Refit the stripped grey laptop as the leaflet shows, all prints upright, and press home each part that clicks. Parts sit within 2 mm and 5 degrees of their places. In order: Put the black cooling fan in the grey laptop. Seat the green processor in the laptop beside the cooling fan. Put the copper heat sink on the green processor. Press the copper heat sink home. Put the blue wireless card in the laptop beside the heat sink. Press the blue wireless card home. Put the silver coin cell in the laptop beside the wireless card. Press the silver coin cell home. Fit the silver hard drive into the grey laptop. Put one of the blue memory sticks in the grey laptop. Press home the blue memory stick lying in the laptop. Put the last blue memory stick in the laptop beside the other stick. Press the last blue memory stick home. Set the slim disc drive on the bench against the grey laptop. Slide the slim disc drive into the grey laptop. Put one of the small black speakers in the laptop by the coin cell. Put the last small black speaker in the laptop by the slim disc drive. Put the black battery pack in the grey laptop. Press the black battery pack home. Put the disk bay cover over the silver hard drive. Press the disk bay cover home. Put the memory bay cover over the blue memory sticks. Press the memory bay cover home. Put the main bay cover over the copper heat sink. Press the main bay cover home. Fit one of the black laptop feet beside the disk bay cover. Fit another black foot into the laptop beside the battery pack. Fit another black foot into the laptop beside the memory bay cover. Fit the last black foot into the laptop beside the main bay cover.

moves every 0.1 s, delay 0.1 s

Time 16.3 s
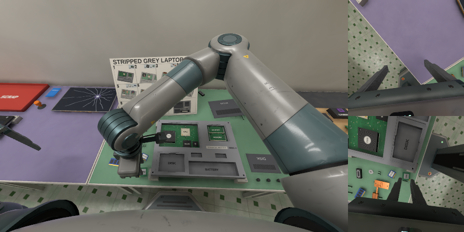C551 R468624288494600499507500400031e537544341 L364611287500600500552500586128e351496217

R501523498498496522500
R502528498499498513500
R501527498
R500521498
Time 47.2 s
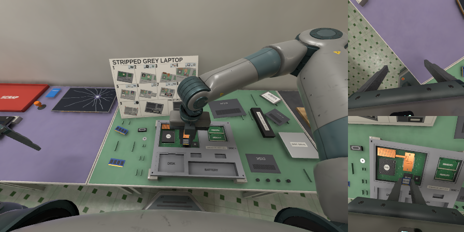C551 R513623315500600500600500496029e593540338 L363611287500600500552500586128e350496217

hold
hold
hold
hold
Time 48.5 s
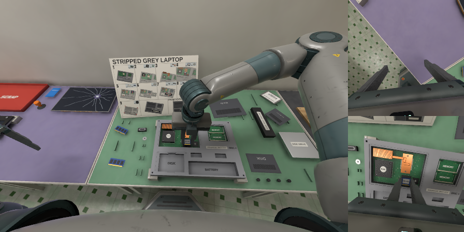C551 R514626316500600500600500497029e594541338 L364610287500600500552500586128e351496217

R500509499
R501505499
hold
R501500499
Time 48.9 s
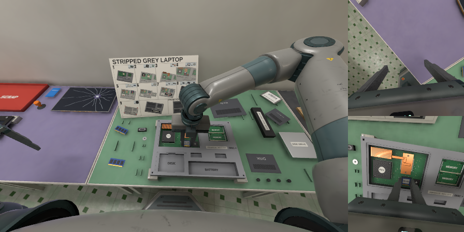C551 R514629316500600500600500497029e594544338 L364610287500600500552500586128e351496217

hold
hold
R501500499500500501510
R501500499500500501504
hold
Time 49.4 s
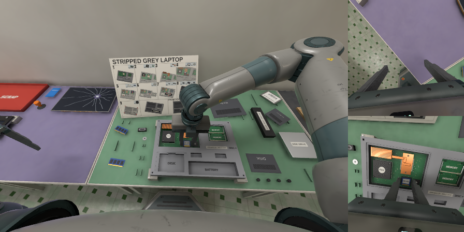C551 R514629316500600500600500497039e594544338 L364610287500600500552500586128e351496217

hold
R501496499
R501492499
R501490499
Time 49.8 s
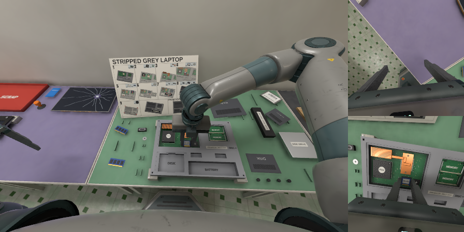C551 R514629316500600500600500497033e594545338 L364610287500600500552500586128e351496217

hold
hold
hold
hold
R500500500501500500467
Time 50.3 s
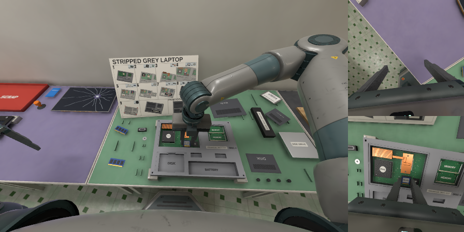C551 R514627316500600500600500497033e595543338 L364610287500600500552500586128e351496217

R500502499501500499500
R500506499
R501510499
R501512499
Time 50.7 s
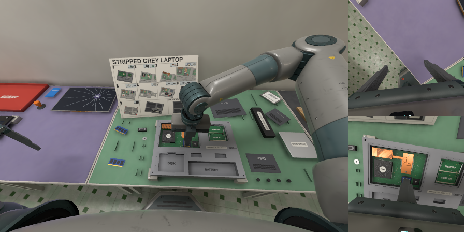C551 R514628316500600500600500497000e594543338 L364610287500600500552500586128e351496217

R501512499
R501515499
R501517499
R502518499
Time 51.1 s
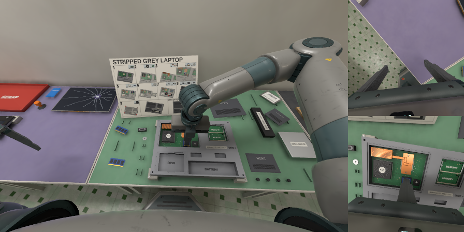C551 R514629317501600501600499497000e593545339 L363611287500600500552500586128e350496218

R501516499
R501511499
R501505499
R501499499
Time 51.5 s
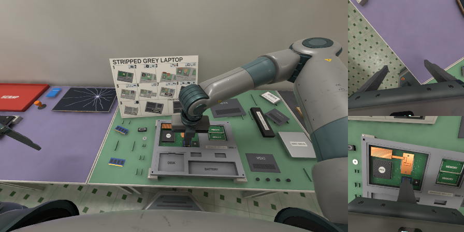C551 R514629317501600501600499497000e593545339 L363611287500600500552500586128e350496218

R501492499
R501480499e501482498
R501469499
R501473499
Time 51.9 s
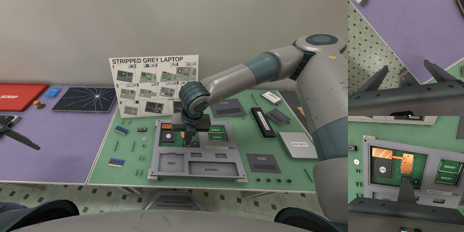C551 R514625316501600500600499497000e594543338 L363610287500600500552500585128e351496216

hold
R501496499
hold
R500499499
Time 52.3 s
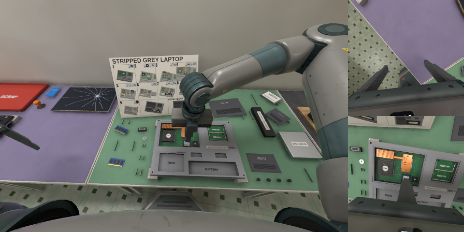C551 R514620316501600500600499497000e594537337 L364610287500600500552500585128e351495216

hold
hold
R493499501500506500530
R484499503500514500500
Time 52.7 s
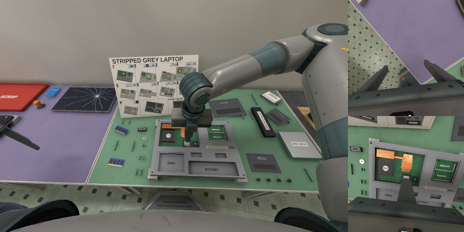C551 R514620316501600500600499497000e594537337 L364610287500600500552500585128e351495216

R471499505500525501500
R461499507500534501500
R454499509500540501500
R451499509500543500500e450499510
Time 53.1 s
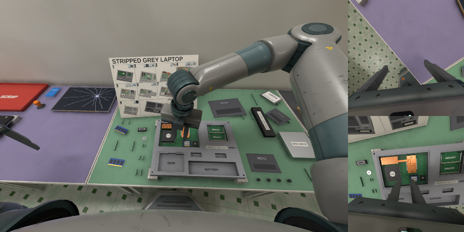C551 R504620318500600500595500468030e586537340 L363610287500600500552500586128e351495216

R450499509501544500500e449498508
R450498509501544500500e451497506
R452499509501544501500e453499503
R455498509501543501500e456500501
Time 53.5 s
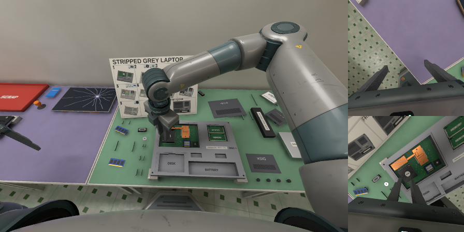C551 R487620322501600500567499426030e569538343 L364611287500600500552500586128e351496217

R459499508501543501500
R463500507501542501500
R467501506501536501500
R471502506501528501500
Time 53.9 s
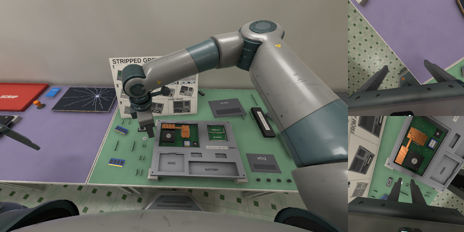C551 R473620325501600500523500403030e555537343 L364610287500600500552500586128e351495216

R476503504500516501500
R481505503
R489505501
R495504501
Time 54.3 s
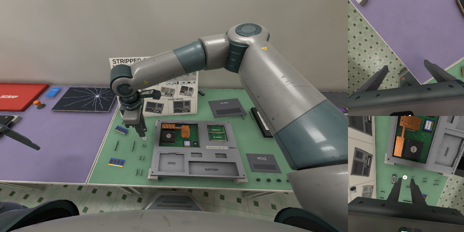C551 R464621326501600500504500400030e547538342 L364610287500600500552500586128e351495216

R499502500
R501501500501500500500
R501500499
hold
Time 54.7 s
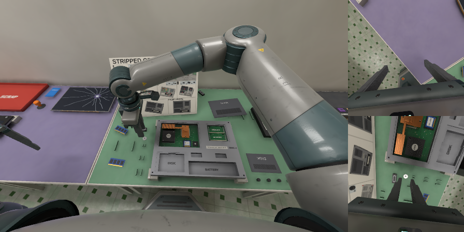C551 R463622327500600500504500400030e545539342 L364610287500600500552500585128e351495216

hold
R501509500500503501500
R501520500500505501500
R502532500
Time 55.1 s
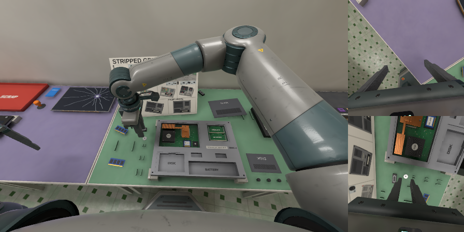C551 R463624327500600500502500400030e545540342 L364610287500600500552500586128e351495216

R502537500500503500500
R501532500
R501524500
R501513499
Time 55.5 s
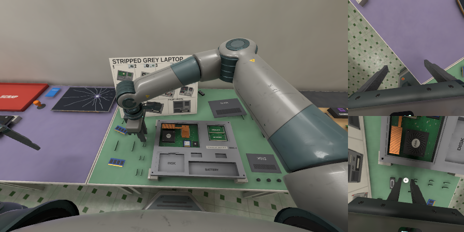C551 R464635327500600500499500400030e545547342 L364610287500600500552500586128e351495216

hold
hold
hold
hold
R501499500500500500479
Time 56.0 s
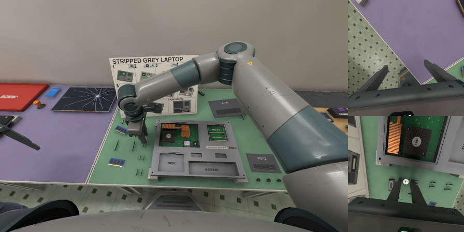C551 R464638327500600500499500400030e545550343 L364610287500600500552500586128e351495216

hold
hold
hold
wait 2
R501488498
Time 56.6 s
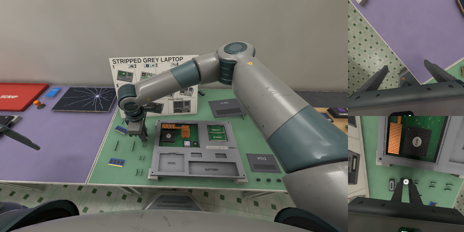C551 R464638327500600500499500400018e545550342 L364610287500600500552500586128e351495216

R504476498
R514460496
R527453494
R544456491e543467501
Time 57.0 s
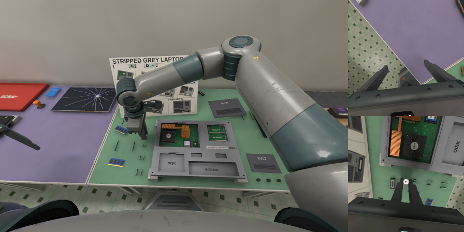C551 R466630326500600500499500400018e547546343 L364610287500600500552500586128e351495216

R557466489499501500500e555474500
R567480487e563483498
R571490486e566490495
R573497485
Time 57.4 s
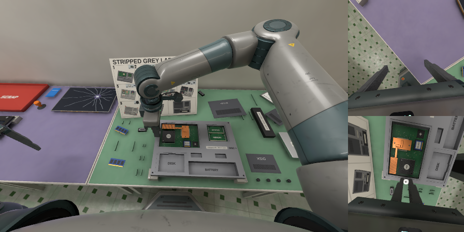C551 R481620324499600500498500400018e563536343 L364611287500600500552500586128e351496217

R573499485500501499500
R571500485
R568501486
R558504488e556503482
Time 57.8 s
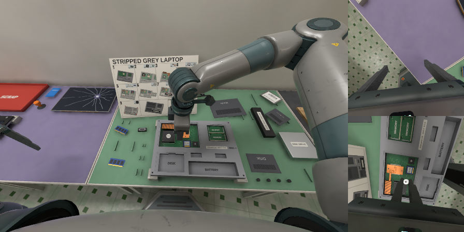C551 R508619319499600501497501400018e587535339 L364610287500600500552500586128e351496217

R546508490499501499500e544504484
R529513494
R515515496
R505511498500500500500
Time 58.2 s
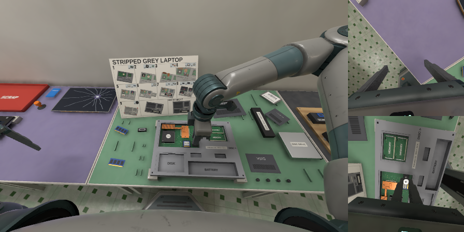C551 R523622316500600500496500400018e603537334 L363611287500600500552500586128e350496217

hold
hold
hold
hold
hold
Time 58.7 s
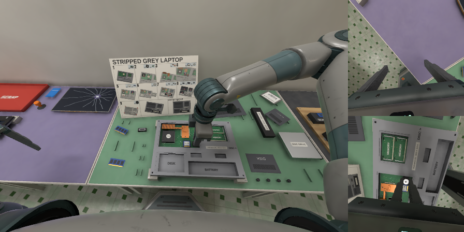C551 R523624316500600500496500400018e604539333 L363611287500600500552500586128e350496217

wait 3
R501503500
R501507500
R501510500501500500500
R501509500
R501508500
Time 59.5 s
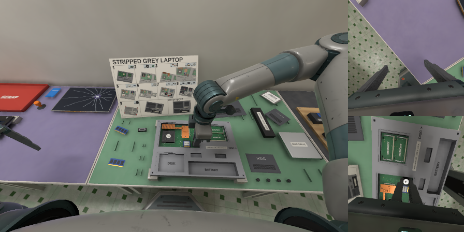C551 R523627316500600500496500400018e604541334 L363611287500600500552500586128e350496217

R501507500
R501506499
R501504499
hold
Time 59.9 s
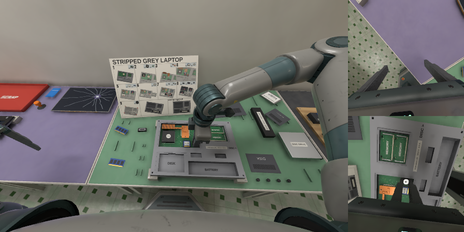C551 R523629316500600500496500400018e604543334 L363611287500600500552500586128e350496217

hold
hold
R500499499500500500510
R500499499500500500504
hold
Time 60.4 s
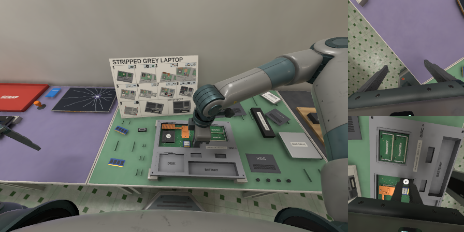C551 R523629316500600501496501400027e604543334 L363611287500600500552500586128e350496217

R501495498
R501491499
hold
R501495499
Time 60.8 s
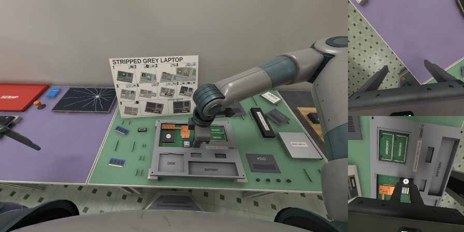C551 R523628316500600500496500400022e604542334 L363611287500600500552500586128e350496217

R501498499
hold
hold
R500500499500499500478
R500502499
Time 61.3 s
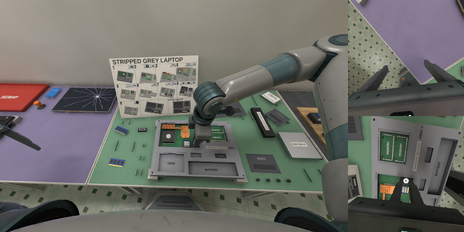C551 R523627316500600500496500400022e604542334 L363611287500600500552500586128e350496217

R500507499
R501511499
R501513499
R501512499
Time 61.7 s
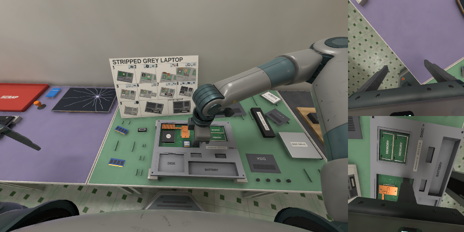C551 R523629316500600500497500400000e604543334 L363611287500600500552500586128e350496217

R501514499e497508501
R501517499 Le499502501
hold
R501516499499500500500
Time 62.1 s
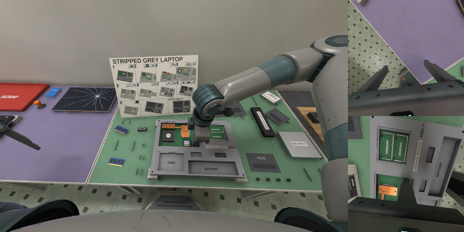C551 R523629317500600501497501400000e604543335 L363610287500600500552500585128e350496218

R501511499
R501506499
R501500499
R501492499
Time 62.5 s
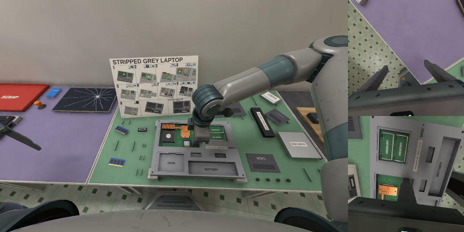C551 R523629317500600500497500400000e603542335 L363611287500600500552500586128e350496218

R501480499
R501469499
R501473498
hold
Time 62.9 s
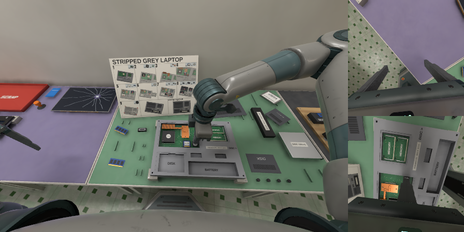C551 R523624316500600500497500400000e604539333 L363610287500600500552500586128e350496216

R501495499
hold
hold
hold
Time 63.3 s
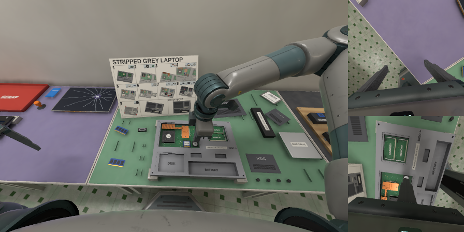C551 R523621316500600500497500400000e604536333 L363611287500600500552500586128e350496217

R514498500500499500540 L509500504500505500460
R529497501500498500500 L519501512500511500460
R551494503500496500500e555496468 L534503523500519500460
R565493503500495500500e570495455 L545504531500526500484
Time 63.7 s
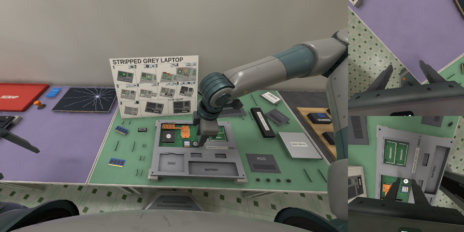C551 R529620317500600500499500400040e609536331 L367611289500600500558500581087e350497219

R573492503500495500500 L551506535500530500500
R573492503500495500500 L553506537500531500500
R560493502500495499500 L545506531500526500500
R543495501 L533504523501519499500
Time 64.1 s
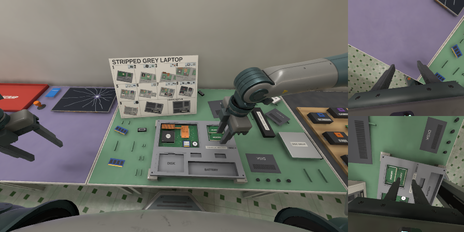C551 R552618318500600500505500400040e632536314 L383613301499600499582501557078e341509234

R528496500500498499500 L522503515501513499500
R522497500500499499500 L516502512501510499500
R520497500500498500500e514500481 L515501510500509500500
R520498501e514499481 L515501510500509500500e497525523
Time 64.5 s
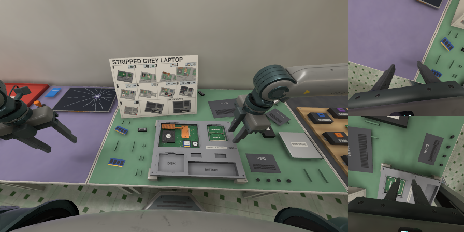C551 R562616319500600500508500400040e644537302 L391614307500600500590500543078e336524245

R521498501500498500500 L515501510500509500500e501505524
R521497501 L515501510501509500500e508483526
R527496501500498500500 L520501513501512500500e516458535
R535496501500498500500 L526502518501515500500e526443548
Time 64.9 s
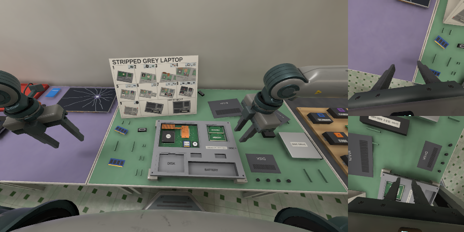C551 R568616319500600500509500400040e649537295 L395615310500600499594501535078e336529253

R542495501500497500500 L532503522500518500500
R548495502500497500500 L537504525500521499500
R558493503501495500500 L545505531500527499500
R569491503501495499500 L551506536500532499500
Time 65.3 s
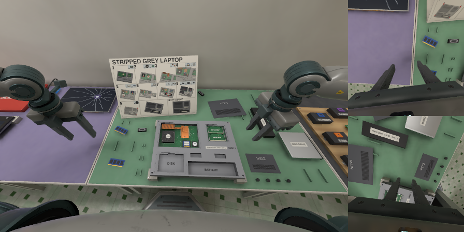C551 R583614320500600500513500401040e656539282 L406616318499600499599501512078e345511271

R577490504500494499500 L554507538501535499500e547485572
R581491504500494499500 L551507535501534499500e542495562
R580491503500494499500 L542507529501529499500
R576491503500494499500 L532506524501522499500
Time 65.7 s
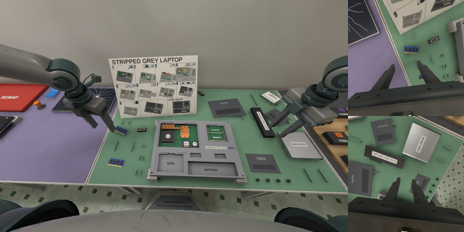C551 R608611322499600500520500402040e664544260 L423619331499600499596501473078e360504294

R568491502500495499500 L523507517
R557493502500495499500 L516507512
R542494502 L509507507
R529495502 L503505503
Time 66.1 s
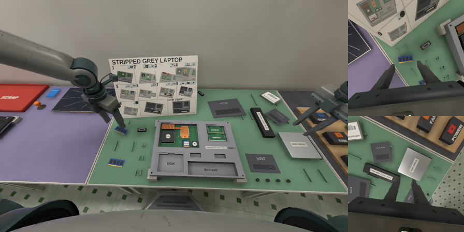C551 R631609323499600500526500403040e666548246 L431622337499600500591500460078e369504306

R515497501500499499500
hold
hold
hold
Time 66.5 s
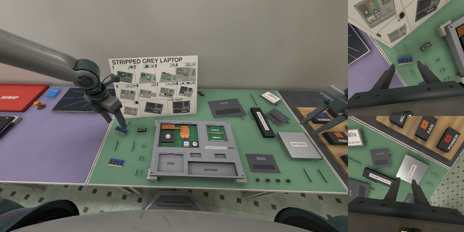C551 R636609323500600500527500404040e666549244 L432623337500600500592500460078e371504307

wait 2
R498498499
L498500499
hold
R498499500
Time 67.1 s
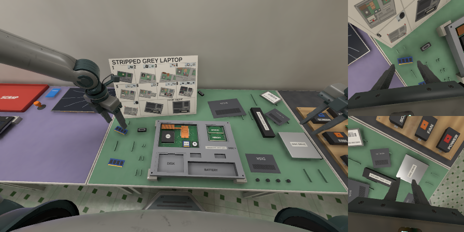C551 R636608323500600500527500404040e666549244 L432623337500600500592500460078e370504307

hold
hold
hold
L499509500
L499519501
